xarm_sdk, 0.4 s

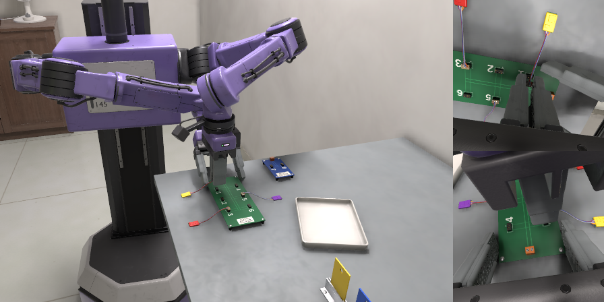R 467 231 21, 78 9 -63, 11 -99 0, 79. L 497 213 44, 0 0 -100, -99 -12 0, 9. Camera 1236 74 519, -86 18 -48, 20 98 1
right.set_servo_cartesian([466.7, 231.0, 21.1, -180.0, -51.3, 6.2])
right.set_gripper_position(715)
left.set_servo_cartesian([497.2, 212.5, 43.8, 179.8, -0.1, -83.0])
left.set_gripper_position(81)

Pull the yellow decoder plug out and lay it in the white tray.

right.set_servo_cartesian([466.7, 230.3, 21.1, -180.3, -51.2, 6.5])
right.set_gripper_position(626)
left.set_servo_cartesian([524.2, 219.8, 109.8, 180.9, -2.4, -71.8])
left.set_gripper_position(0)
